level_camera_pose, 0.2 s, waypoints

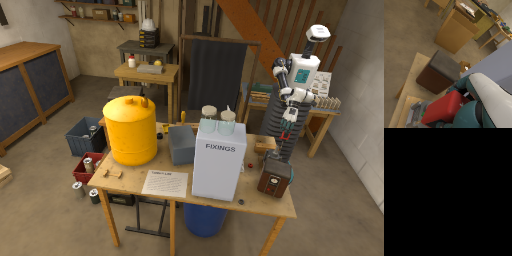R 636 732 1071, 1 100 1, -45 1 -89, 36, tips 14 21 124, 21 72 125, 4 72 125, -12 65 121, -28 68 109. Base. Camera 1038, 3 57 82, 100 -5 0
R659683518501600501455501411036t500500500i500500500m500500500r500500500l500500500 B500500500

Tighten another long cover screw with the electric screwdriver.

R659685518501600501455502411020t503539485i500476492m501486495r501497499
